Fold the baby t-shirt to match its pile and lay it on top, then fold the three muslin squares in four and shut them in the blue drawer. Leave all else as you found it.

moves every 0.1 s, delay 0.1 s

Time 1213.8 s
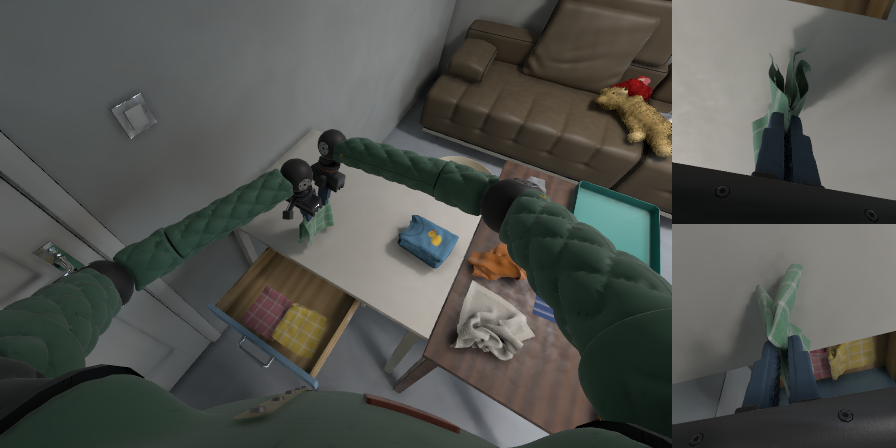C554 R486696411484596479581501441009e588616339 L474696395506599510419499558003e375646310 E506553

R472498468503499501500e490512496 L472498468503499501500
R471498467503499501500 L471498466503499501500e468491477
R469498465503499501500 L470499464503499501500
R468497465503499501500 L469499465503499501500
R468498465504499502500 L469498465503499501500
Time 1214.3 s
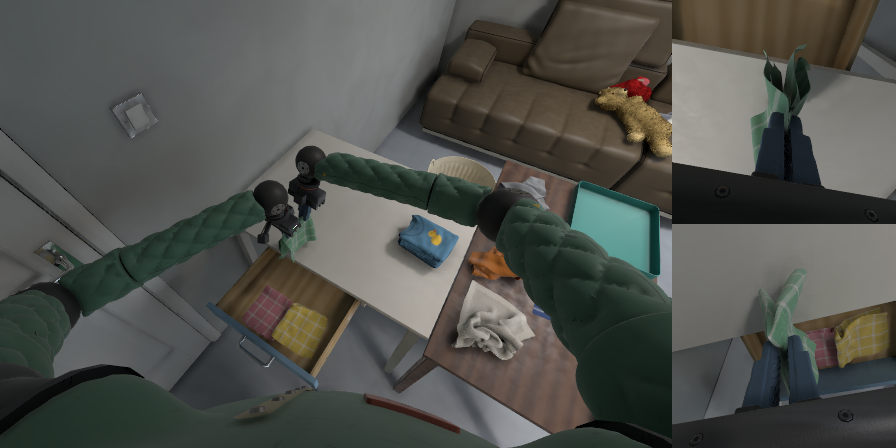C554 R469696393482597486581506442009e587621337 L457696376504598517418494557003e353640292 E506553

R469498466503499502500 L470498466503499502500
R471498468503500502500 L472498468503499502500
R474499472503500502500 L474499471503499502500
R476499475502499502500 L476499475503499503500
R479498479502499503500 L480499479502499503500
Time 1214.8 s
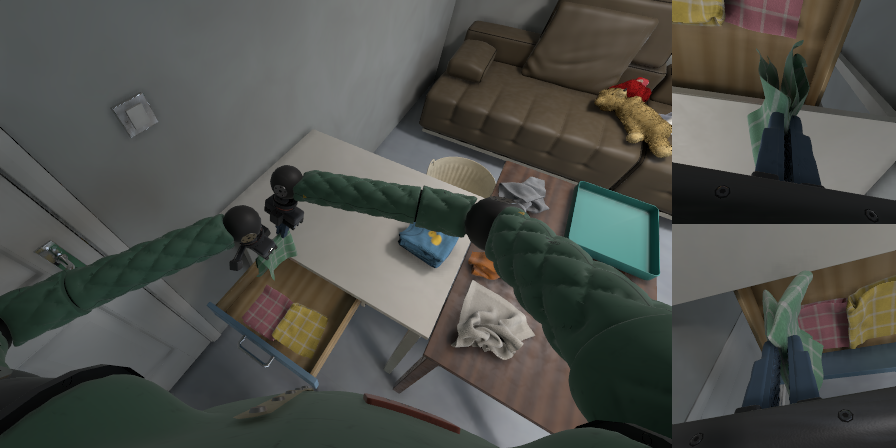C554 R454696378479597491582512444009e582626336 L443695361501597523417488554003e338631279 E506553

R482500483502500503500 L482500483502499503500
R484503485502500503500 L483503485502499503500
R483507486503500504500 L484507486502499503500
R482510486503500504500 L483511486502499504500
R483513486503500504500 L483513487503499505500
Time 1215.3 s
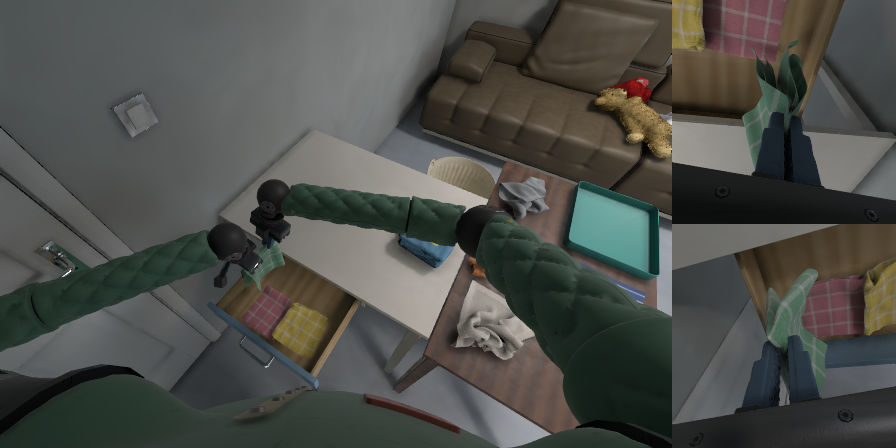C554 R444699370473596495581520445009e578631334 L433699353495596526417481552003e331625271 E506553

R483515487503500505500 L483515487503499505500
R484518488503501505500 L483517488503499505500
R485518489503501505500 L484519488503499505500
R486519489503500505500 L486519489504499505500
R486519490503500505500 L487519490503499505500
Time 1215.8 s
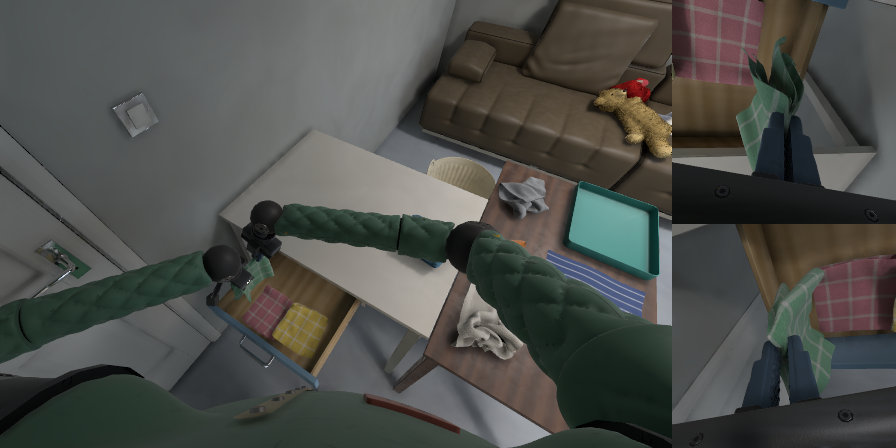C554 R436708365466594500579528445009e575637330 L425708348487594531418472550003e329624267 E506553

R487517492503500504500 L488517492503499504500
R489516493503500504500 L489516492503499503500
R491515493502500503500 L491514493502500503500
R493511494502500503500 L493511494502500503500
R495507496 L495508496e501501501
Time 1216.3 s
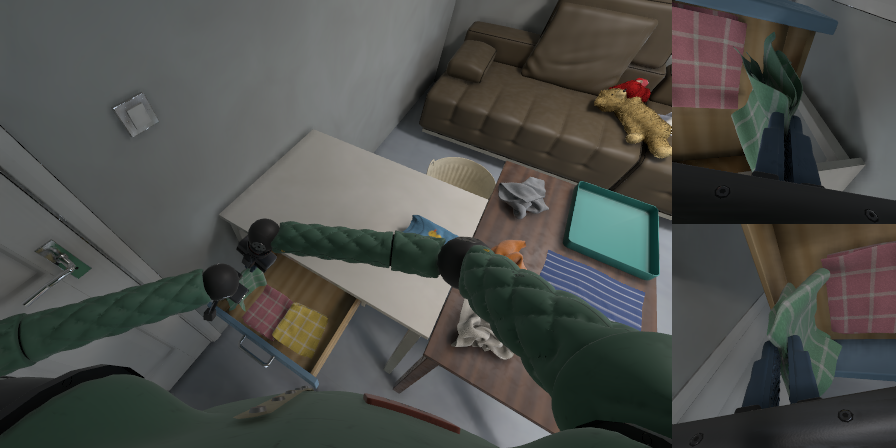C554 R429717362460592503577536447009e571644324 L419717344480592535420465548003e329625262 E506553

R498505497 L497505497501500501500e501500503
L499501499500500501500
hold
hold
hold
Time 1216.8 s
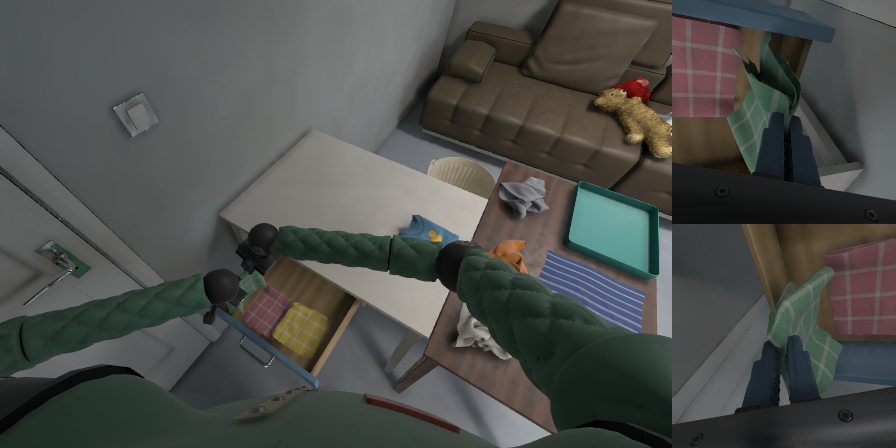C554 R428719361459591504576537447009e570645323 L417719344479591536420463547003e329625262 E506553

hold
hold
hold
hold
hold
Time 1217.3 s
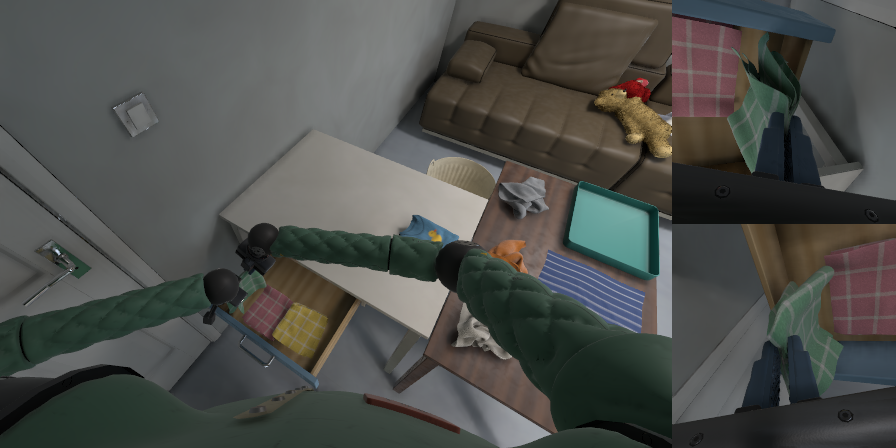C554 R428719361459591504576537447009e570645323 L417719344479591536420463547003e329625262 E506553

hold
hold
R500500499501501502500 L501500499501500501500
R499502500502501503500 L500501500502500503500
R498504500503500504500e498503497 L498504501503499504500
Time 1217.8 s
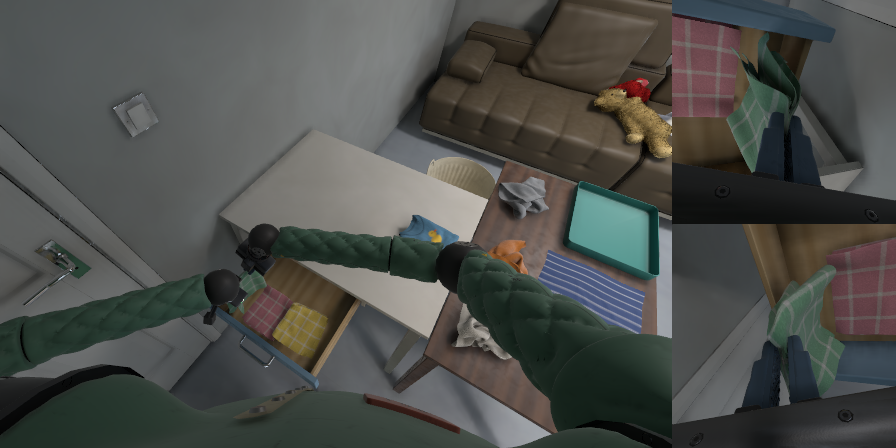C554 R428720361457590505575539447009e570646322 L417720344478590536420462547003e329625262 E506553

R497505501504500506500e499504496 L497506501504499506500
R497508502504501507500 L496507502505499507500
R497508502504501508500 L495507502505499508500
R496507502505501508500 L496507502505499507500
R497507502505501507500 L497507501505499507500
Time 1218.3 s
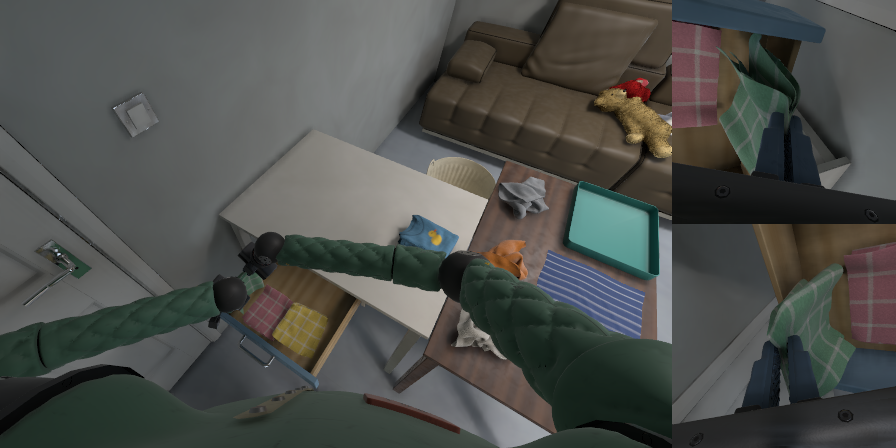C554 R425724363446583513569552450009e572650317 L415724345466584543425448542003e333632261 E506553

R498505500503501505500 L497505501503500505500
R499502500502501503500 L499502501502500503500
R499500500 L500500500
hold
hold
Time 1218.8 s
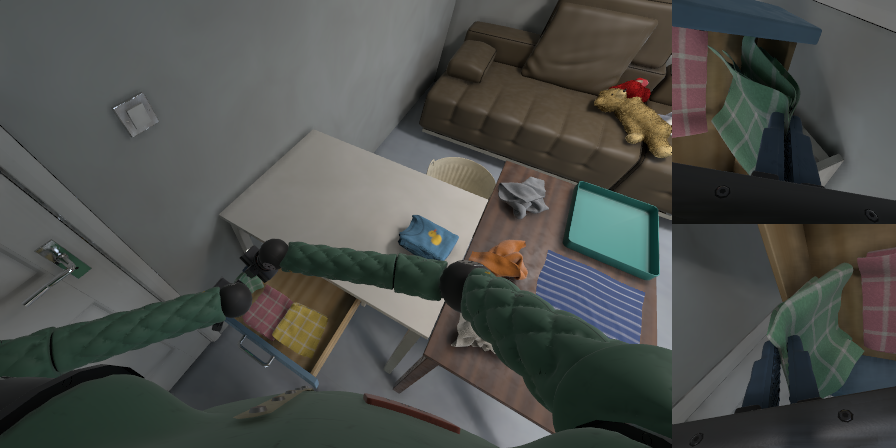C554 R424726363443580516566557451009e573653315 L414726346462580546428443540003e335634261 E506553

hold
hold
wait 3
R499501500 L499501500
R498505500 L498504501
R498507500 L497507501
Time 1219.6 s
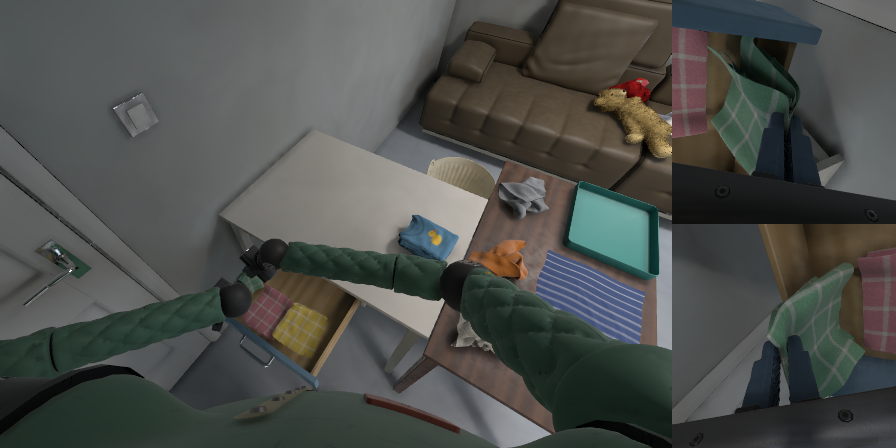C554 R424727364443580516566557451009e572653315 L413727346462580546428443540003e335634261 E506553

R499508501 L498508501
R501507500 L501507499
R503505498 L503506498
R505504496e499499501 L505504496
R506503495 L507502495
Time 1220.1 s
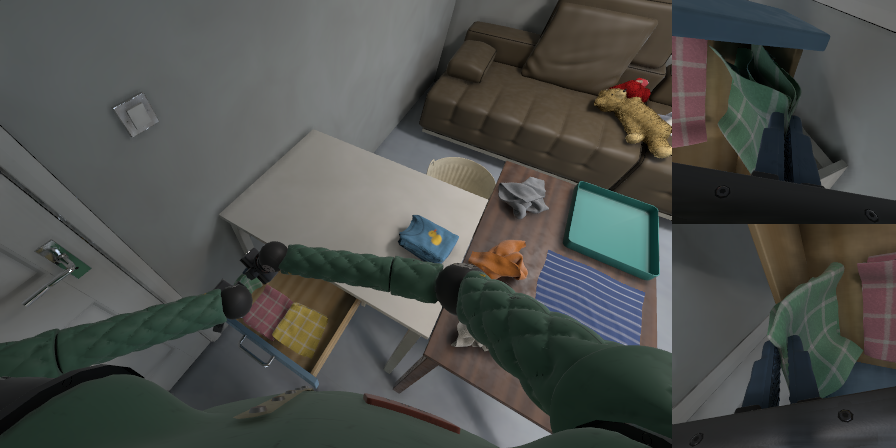C554 R424731364443580516566557451009e571654314 L413731346462580546428443540003e337636261 E506553

R508501495 L508501495
R509500494 L509500494
R510499493 L510500493
R511499492 L512499492
R513500491 L512499491
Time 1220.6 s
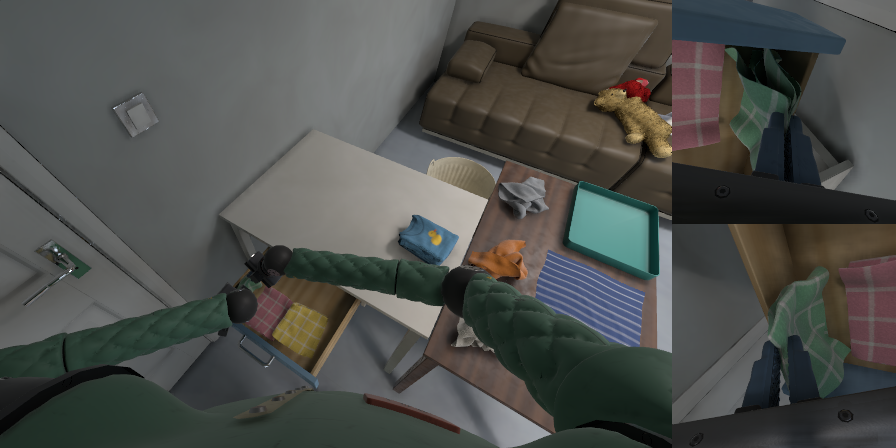C554 R428732361443580516566557451009e576655312 L417733344462580546428443540003e339639260 E506553

R513500491499499499500 L513499491
R512499491e507497501 L513500491499500499500
R512499492e508498501 L513500492
R512501492e508500499 L511500492
R512502492e507500498 L512501492
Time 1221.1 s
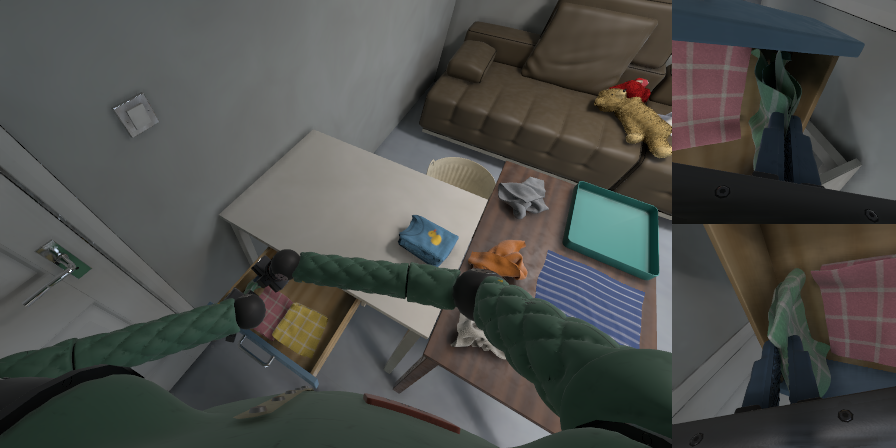C554 R434733357443581515567556451009e581655311 L423733340463581545427444540003e341642259 E506553

R512501491500500499500e507500498 L512501492500500499500
R513501491e507500498 L513502492
R512502492 L511502492
R509501493499500500500 L510501493
R507501495 L508501495
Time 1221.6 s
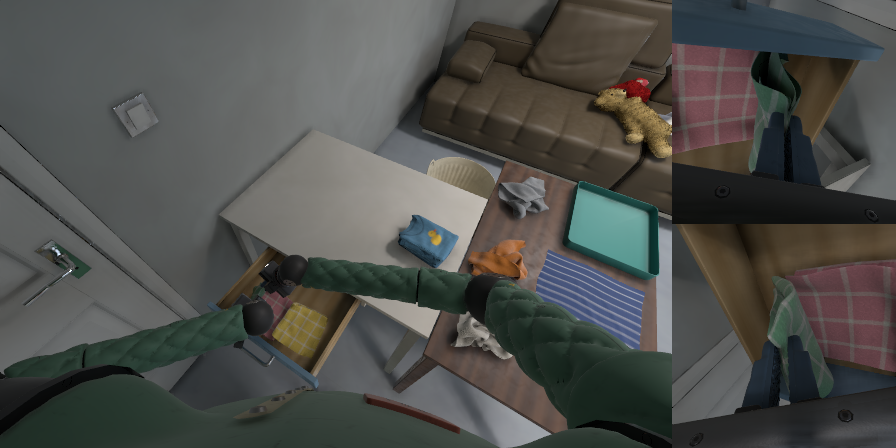C554 R440735353444582515567555451009e586656308 L429734336464582545427445540003e344646258 E506553

R506500497 L506501496
hold
hold
hold
hold
R502500498 L502499498499500499500e500499505
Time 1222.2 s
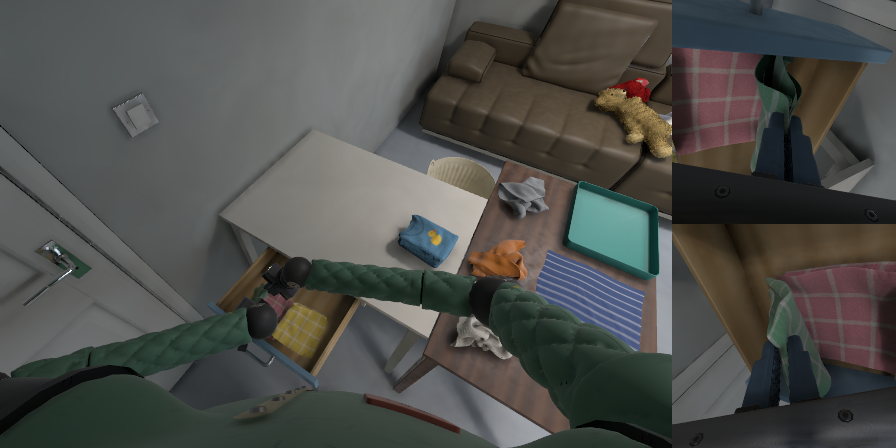C554 R442735352444582514567554450009e588656307 L431735335464582545427445540003e345647258 E506553

R505501497500500499500 L505500497e501500505
R508503495 L507502496
R509504494500500499500 L510504494
R511505492 L511506493500500499500
R511506492499500499500 L511506492
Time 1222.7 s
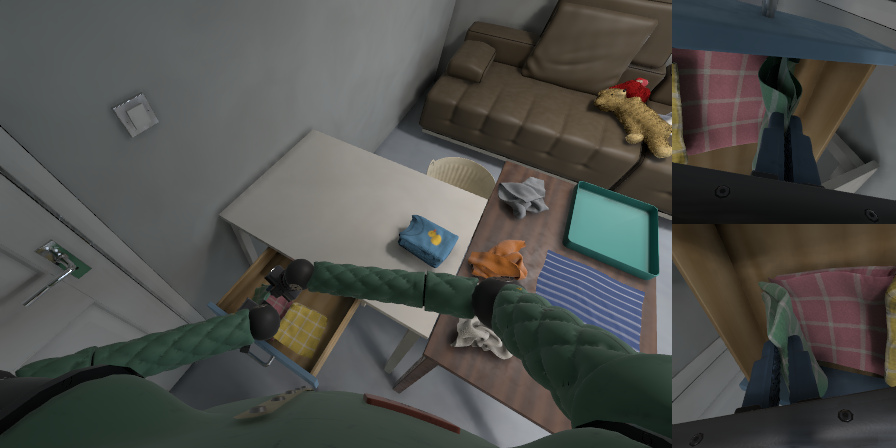C554 R444737351445583514568553450009e590657306 L433737333465583544426447541003e347648258 E506553

R511507493 L510507493499501499500
R509507494499500498500e502498502 L510507494499501499500
R509508494499500498500 L509507495499500498500
R507508495499499498500 L508508495499500498500
R507510495499499498500 L507510495498500498500
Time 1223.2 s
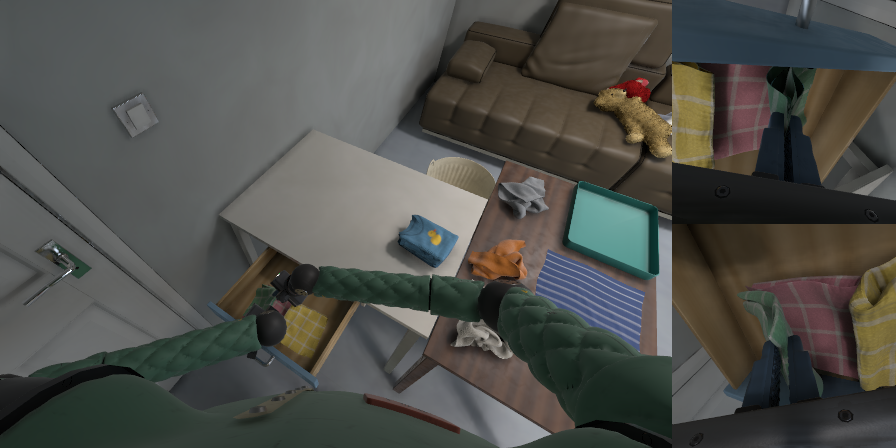C554 R450742348448584512570551449009e593657305 L439742330467584543425449542003e350652257 E506553

R507510495499500497500 L507511495498500497500
R507510495498500497500 L507510495499500497500
R506509496498500498500 L506509496499501498500
R504506498 L504507497499501499500
R503504498500500499500 L503504498499500499500
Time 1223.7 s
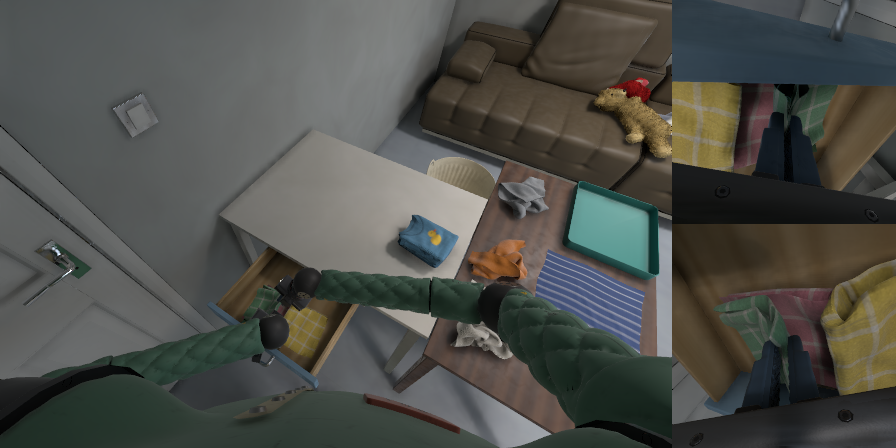C554 R453748346451587509572546448009e592658304 L442748329471587541423454544003e352654256 E506553

L502501498
hold
hold
hold
R503498499e499496505 L502498499
R505498498 L505497498
